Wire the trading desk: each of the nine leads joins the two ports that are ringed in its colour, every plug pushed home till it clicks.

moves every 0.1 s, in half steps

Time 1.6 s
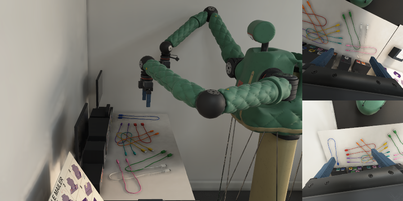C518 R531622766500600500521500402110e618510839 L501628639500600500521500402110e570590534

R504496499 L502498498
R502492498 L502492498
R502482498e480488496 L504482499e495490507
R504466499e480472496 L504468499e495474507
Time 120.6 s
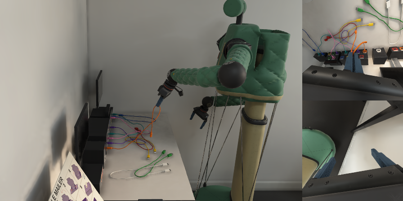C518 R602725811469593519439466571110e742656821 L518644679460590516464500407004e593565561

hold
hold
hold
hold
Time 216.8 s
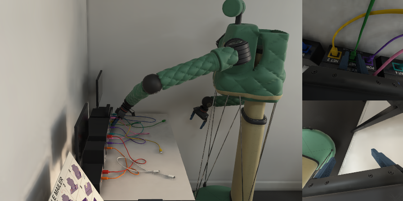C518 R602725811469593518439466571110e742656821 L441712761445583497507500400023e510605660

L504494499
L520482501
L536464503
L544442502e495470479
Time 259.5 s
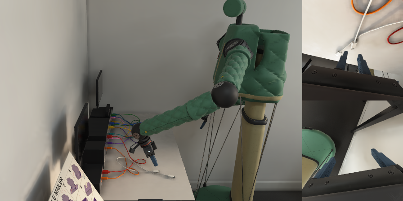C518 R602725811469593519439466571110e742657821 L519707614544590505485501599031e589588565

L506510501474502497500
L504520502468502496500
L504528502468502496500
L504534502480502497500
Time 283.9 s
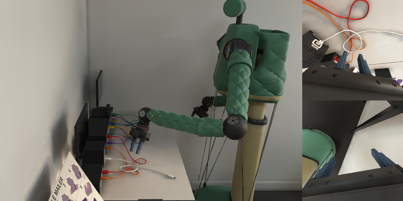C518 R602725811469593518439466571110e742657821 L490695621476590462585501448033e609632577

L578500474500430498500e527522507
L580498474498428498500e529522508
L580500474498430498500e533526512
L580502476500430500500e540530515
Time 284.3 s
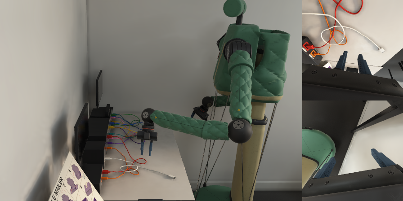C518 R602725811469593518439466571110e742657821 L506696615499590456600500498033e615637579

L582504474500430500500e544532516
L580506474500430498500e544530516
L580508474500430498500e538506499
L578506476500430500500e542502499
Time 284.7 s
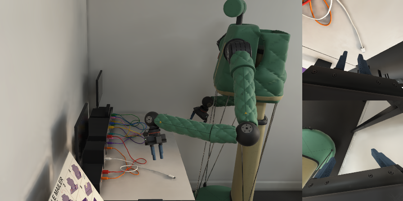C518 R602725811469593518439466571110e742657821 L523698609521590461588500548033e625641581

L578506476498432500500e555522513
L577512478500432498500e560530522
L571520479500438498500e555516513
L546536486498458500500e535510510
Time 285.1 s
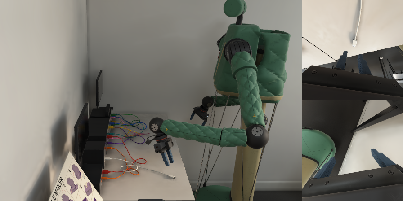C518 R602725811469593518439466571110e742657821 L538702604537590475556500583033e638645584

L519548494498482500500e515514512
L506534501
L502508502500500500500
hold
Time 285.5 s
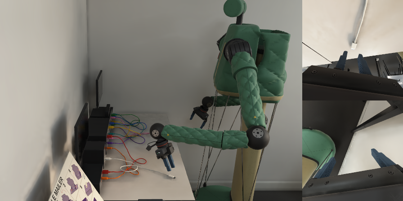C518 R602725811469593519439466571110e742657821 L539708603538590477552500585033e640647585

hold
L502518500
L500542500
L500550502500502502500
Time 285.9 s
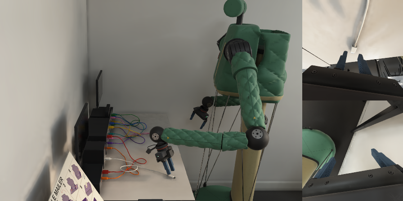C518 R602725811469593519439466571110e742657821 L539714603538590477552500585033e640649587

L502544502
L502524502
L502506502
hold
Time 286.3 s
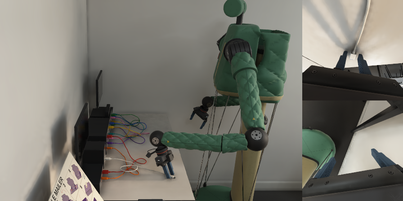C518 R602725811469593519439466571110e742657821 L539719603537590477553500585033e640651589

hold
L502496502500500500467
hold
hold
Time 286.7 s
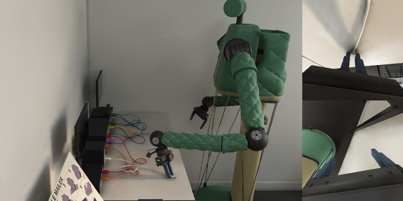C518 R602725811469593519439466571110e742657821 L539719603537590477553500585016e640651589

hold
L500492500
L500468502e498486488
L499438504500502500500e497478479
